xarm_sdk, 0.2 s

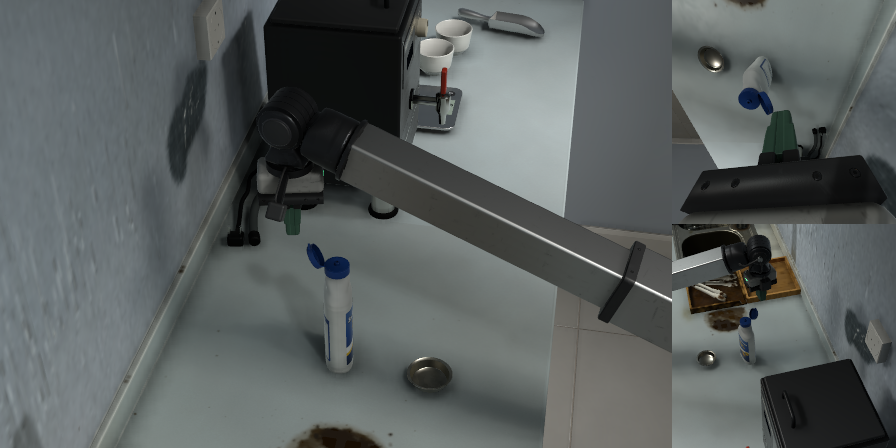R 150 1201 296, 0 0 -100, -23 97 0, 0. Camera -1130 835 1330, 77 18 -62, 21 -98 -2
arm.set_servo_cartesian([149.8, 1200.9, 295.6, 179.8, 0.1, -166.6])
arm.set_gripper_position(0)

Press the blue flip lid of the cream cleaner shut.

arm.set_servo_cartesian([149.6, 1202.6, 282.8, 179.8, 0.1, -166.6])
